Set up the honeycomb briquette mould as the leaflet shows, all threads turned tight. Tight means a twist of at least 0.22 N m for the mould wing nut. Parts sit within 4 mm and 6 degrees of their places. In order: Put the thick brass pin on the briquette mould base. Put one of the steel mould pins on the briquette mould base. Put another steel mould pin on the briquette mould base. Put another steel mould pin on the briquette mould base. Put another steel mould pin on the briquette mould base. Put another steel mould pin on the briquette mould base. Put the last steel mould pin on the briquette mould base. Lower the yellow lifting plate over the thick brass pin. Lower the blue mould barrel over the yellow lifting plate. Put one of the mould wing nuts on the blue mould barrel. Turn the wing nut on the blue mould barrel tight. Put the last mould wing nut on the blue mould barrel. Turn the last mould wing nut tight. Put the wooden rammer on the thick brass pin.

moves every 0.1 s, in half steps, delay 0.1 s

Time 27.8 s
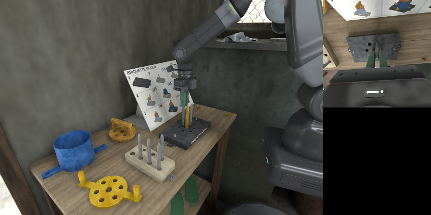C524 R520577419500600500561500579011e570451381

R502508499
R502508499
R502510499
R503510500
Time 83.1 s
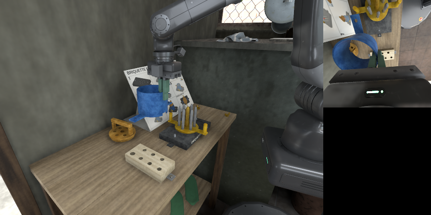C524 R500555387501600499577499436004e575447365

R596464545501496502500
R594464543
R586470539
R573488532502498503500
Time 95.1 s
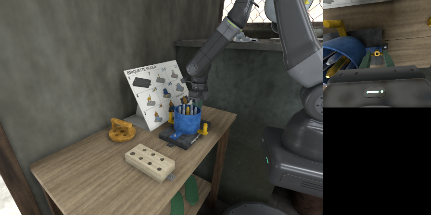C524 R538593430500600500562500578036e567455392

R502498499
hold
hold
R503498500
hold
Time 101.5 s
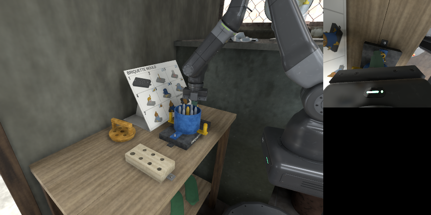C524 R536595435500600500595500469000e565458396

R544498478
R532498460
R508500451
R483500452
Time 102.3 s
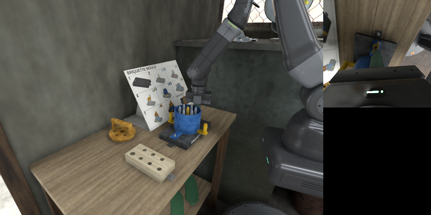C524 R535595426500600500595500469000e565456391

R496500546
R518500546
R539498531
R551498506
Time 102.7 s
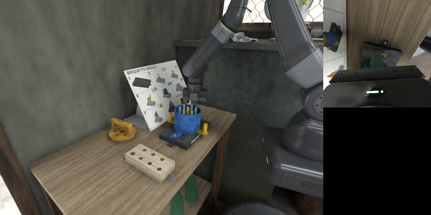C524 R535595435500600500595500469000e564458396

R545498480
R533500461
R509500453
R486500453
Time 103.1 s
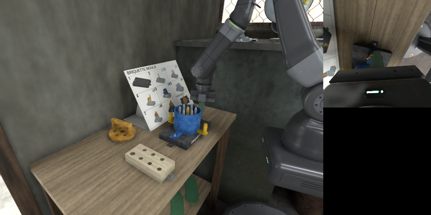C524 R543595430500600500595500469000e568455395

R466498466
R453498488
R457500516
R467500536
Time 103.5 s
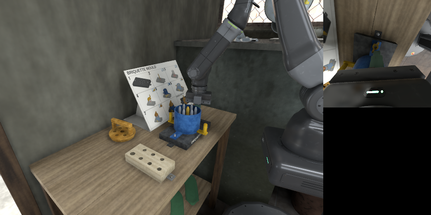C524 R536595426500600500595500469000e565456391

R493500546
R516498546
R537498532
R550500509
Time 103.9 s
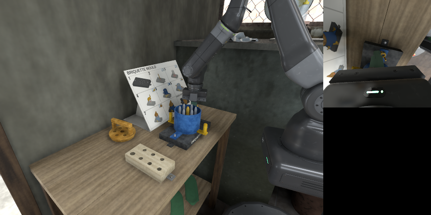C524 R535595435500600500595500469000e564458396

R548500483
R536498462
R510498451
R486500453
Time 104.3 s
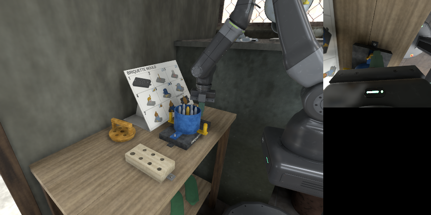C524 R544596431500600500595500468000e568455395

R466500466
R455500487
R457500513
R466500534
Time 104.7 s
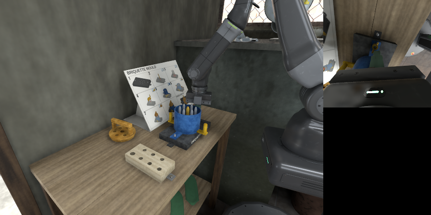C524 R536596426501600500595500469000e565456391

R490500543
R513498540
R515498526
R510498510500500500516
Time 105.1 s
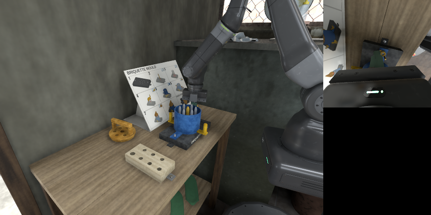C524 R535596434500600500595500469000e564458395

R503488500
R503480498
R509484488503502500500
R515494481502504499500
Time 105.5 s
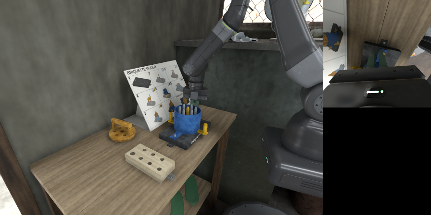C524 R535593434500600500595500468016e566457395

R515498481500504500500
R512500483500504500500
R507498489
hold
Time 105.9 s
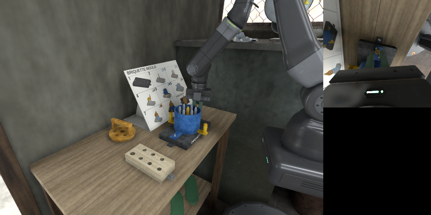C524 R538593430500600500594500465016e567455393

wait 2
R502504499
R502510499
R502510499
R502508499500508500500
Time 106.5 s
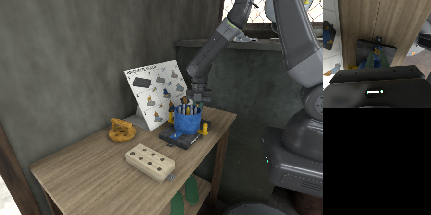C524 R538594430500600500594500465016e567456393

R502504499500540500500
R502500499500572500500
R502498499501586502500
R502498499501586502500
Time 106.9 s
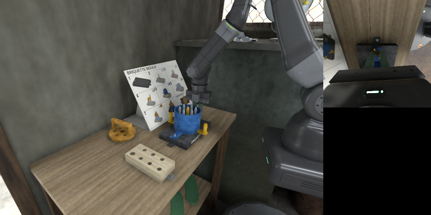C524 R538595430501600500580499440016e566456394

R502498499500570500500
R502498499500552500500
R502498499500542500500
R502498499500540500500
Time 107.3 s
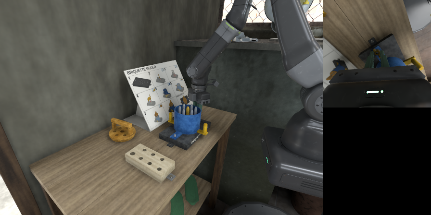C524 R538595430500600500537500407017e566456394

R502498499500540500500
R502498499500542500500
R502498499500542500500
R502498499500540500500
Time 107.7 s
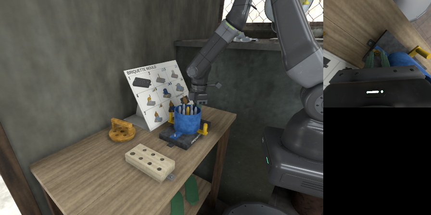C524 R538595430500600500508500400019e566456394

R502498499500526500500
hold
hold
R502498499501504502510
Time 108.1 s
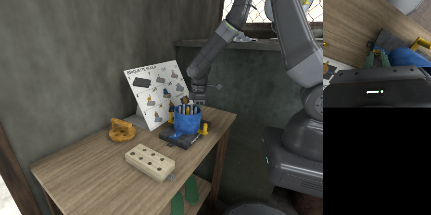C524 R538595430500600500491500400020e566456394

R502498499501504502509
hold
hold
hold
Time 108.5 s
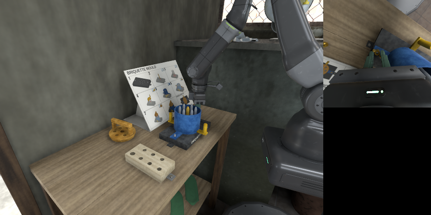C524 R538595430500600500491500400026e566456394

hold
R502496499500502500500
R502484499
R501470502500500500500
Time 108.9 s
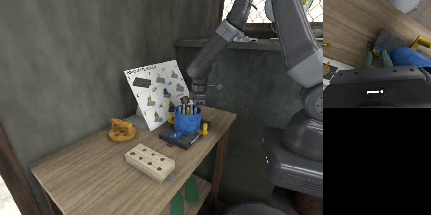C524 R538595430500600500489500401029e566456394

R503452510500492500500
R510444525500486500520
R517462555500482500500
R524486583500480500500
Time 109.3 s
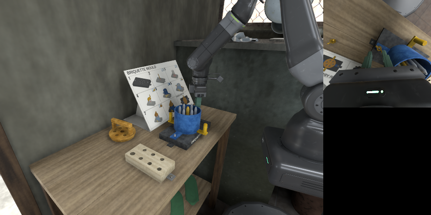C524 R539586433500600500494500400029e573452391

R528500598500478500500
R529506602500478500500
R527506603502480499500
R528506598502480499500
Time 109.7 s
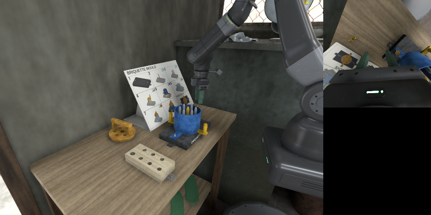C524 R544585454500600499511499401049e575455403

R525512584500480500500
R520522568500482500500
R512536541503486500500
R506544518503488500500
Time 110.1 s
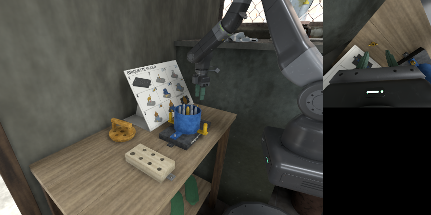C524 R550588473500600499525499403049e575462415

R502536503
R502522499
R500510497
hold
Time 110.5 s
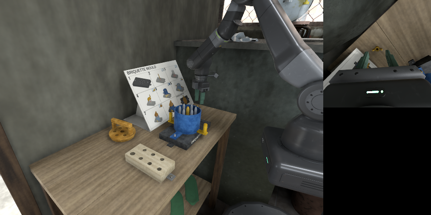C524 R550596476500600500531500405049e572467420

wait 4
R500498497
hold
hold
R500506497
R500516497
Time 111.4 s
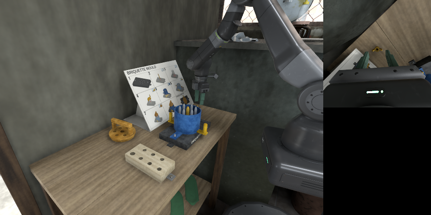C524 R550597476500600500530500405049e572467420

R500526497
R500530497
R500524497500498500500
R502512499500498500460
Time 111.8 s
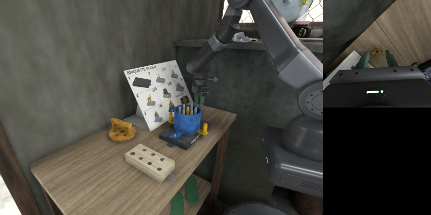C524 R550602476500600500530500405049e570470423

R502504499501500502460
R502500499500500500460
R500498497500500500500
R500498497500500500490
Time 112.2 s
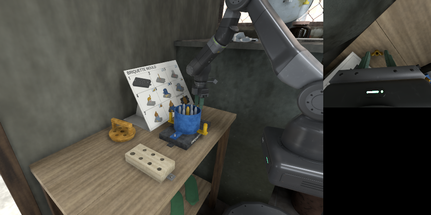C524 R550604476500600500531500405037e570471424

R500498497500500500490
R502496499500500500490
R502484499500496500500
R500466497500490500500
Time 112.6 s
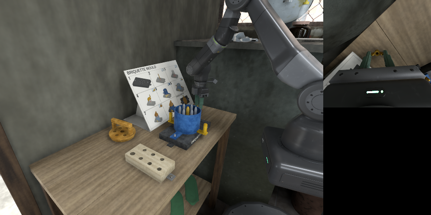C524 R550604476500600499532499405036e570471424

R499440496500474500500
R498420491500456500500
R491418479500444500500
R483428462500440500500
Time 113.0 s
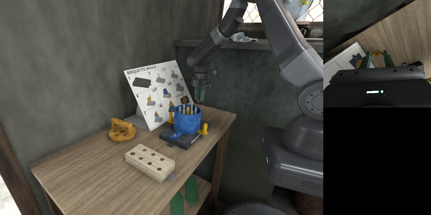C524 R549590475500600500554500416036e574464418

R473446442500440500500
R465460426500440500500
R460470412500440500500
R456474408500440500500
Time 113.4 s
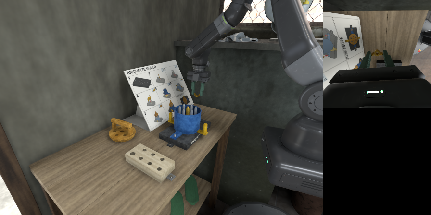C524 R543579461500600500587500450036e576456405

R456476408500440500500
R456476408498442501500
R456476408498442501500
R457476409498440501500
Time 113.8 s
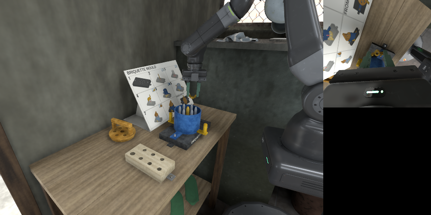C524 R532574441500600500600500494036e576451392

R457476409500440500500
R458476406500440500500
R456476408498440501500
R457476409497440500500
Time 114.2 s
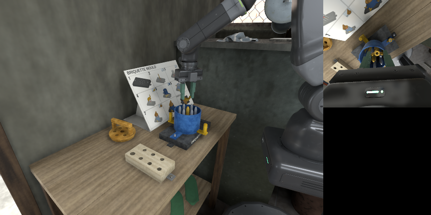C524 R522569420500600501592500540036e577447380

R456478410499442498500
R458482414500442500500
R464498424498440501500
R472518438498440501500
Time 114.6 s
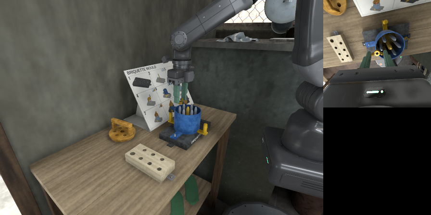C524 R513565401500600501564499577036e577446371

R480542458498440501500
R488562474498444501500
R495578486500462500500
R499584496500482500500
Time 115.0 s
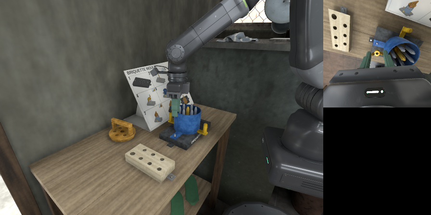C524 R508576392500600500526500597036e569449368

R503574500
R503558500
R503536500
R503520500
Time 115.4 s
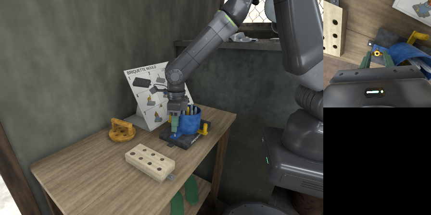C524 R508591392501600500521500598036e557456369

R503508500
hold
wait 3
R501500502
hold
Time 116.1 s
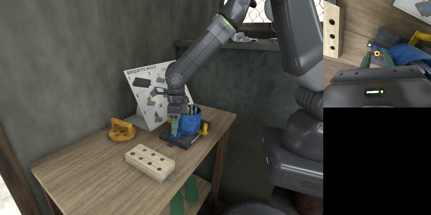C524 R508593392500600500521500598036e555458370

hold
R503498500
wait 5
R503502500
R503506500
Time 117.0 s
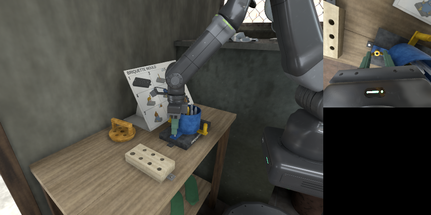C524 R508593392500600500521500598036e555458370

R503506500
R503506500
R501504502
R500504500500502500500
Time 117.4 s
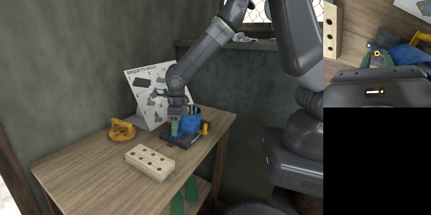C524 R509595392500600500521500598036e554459370

R503500500500514500500
R503502500500528500500
R503502500500544500500
R503502500500558500500
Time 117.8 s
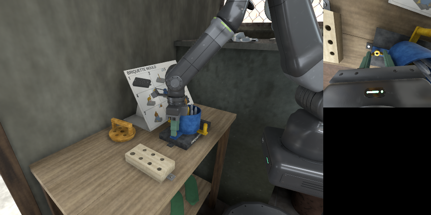C524 R509595392500600500536500593036e554459370

R503502500500564500500
R503502500500564500500
R503502500500564500500
R503502500500564500500
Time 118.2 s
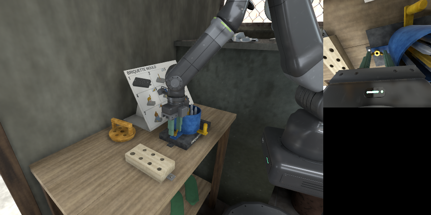C524 R509595392500600500575500566036e554459370

R503502500500564500500
R503502500500562500500
R503502500500550500500
R503502500500536500500
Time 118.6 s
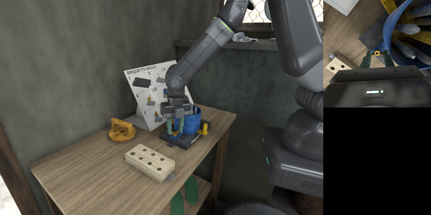C524 R508595392500600500597500526036e554459370

R503502500500520500500
hold
R503500500500502500500
hold
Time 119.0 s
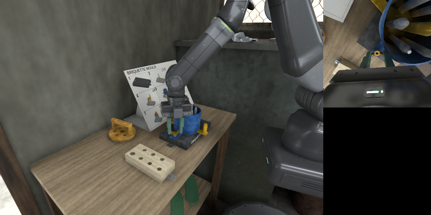C524 R508595392500600499599500513036e554459370

R503502500500500500510
R503502500500500500507
hold
hold
R502496499
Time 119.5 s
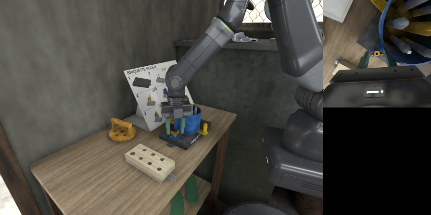C524 R509596392500600499599500513046e553459370

R502484499
R501474494
R498480478
R496494465
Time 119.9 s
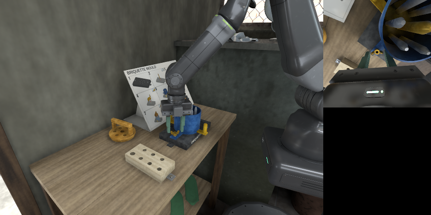C524 R509593392500600499599500513043e556457370

R496498475
hold
R502498499
R503500500500500500460
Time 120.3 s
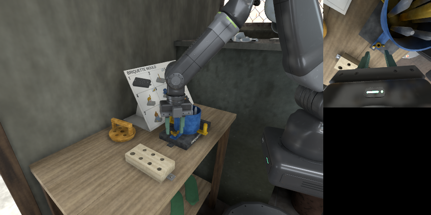C524 R508592387500600500599500513043e556457367

R503500500500500500460
R503498500500500500460
R502498499500500500467
hold
